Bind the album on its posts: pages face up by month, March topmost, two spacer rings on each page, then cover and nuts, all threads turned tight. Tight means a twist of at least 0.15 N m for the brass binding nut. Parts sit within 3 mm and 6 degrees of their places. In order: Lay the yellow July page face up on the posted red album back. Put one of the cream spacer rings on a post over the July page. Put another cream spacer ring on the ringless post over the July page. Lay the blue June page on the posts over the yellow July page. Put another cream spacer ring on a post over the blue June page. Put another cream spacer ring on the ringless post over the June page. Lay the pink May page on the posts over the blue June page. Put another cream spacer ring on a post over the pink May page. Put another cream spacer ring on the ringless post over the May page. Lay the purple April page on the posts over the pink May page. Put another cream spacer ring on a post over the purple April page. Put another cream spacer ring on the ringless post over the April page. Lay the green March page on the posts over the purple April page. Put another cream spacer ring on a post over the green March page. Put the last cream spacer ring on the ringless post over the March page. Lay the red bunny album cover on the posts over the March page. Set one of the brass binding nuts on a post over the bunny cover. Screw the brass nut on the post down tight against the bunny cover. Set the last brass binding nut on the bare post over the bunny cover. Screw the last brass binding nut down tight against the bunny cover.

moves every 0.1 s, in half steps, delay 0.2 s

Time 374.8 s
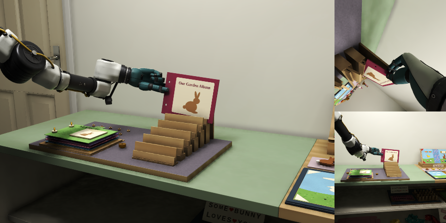C513 R498555568584517449548521585000t514542624i522555625m505554625r490541556l479541551e398526512

R418464551
R410466555
R407470555
R403476554
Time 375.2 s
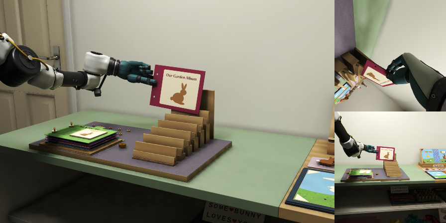C513 R482549578584517449548521586000t514542624i522555625m505554625r490543556l478542551e391529515

R400482555
R399488553496500502500
R400492545492500504500t503526487
R405502525481500508500
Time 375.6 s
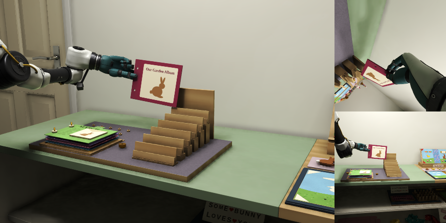C513 R466546588584517449547521585000t514542624i522555625m505554625r490543556l478542551e380533522

R411510505469500514500
R419520484456500522500
R424526467448500526500
R426530458443500529500
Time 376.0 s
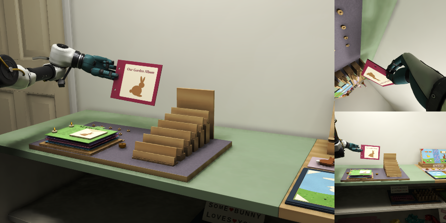C513 R449548590583515446544541580000t514542624i522555625m505554625r490543556l478542551e370535526

R427532454443500529500
R425536453443502529500
R424540452443502529500
R419546451444500527500
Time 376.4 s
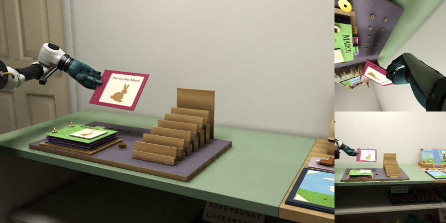C513 R435555582581510442533575558000t514542624i522555625m505554625r490543556l478542551e362537526

R418552450447500527500
R416556448451500525500
R414560444451502525500
R416562446453500522500
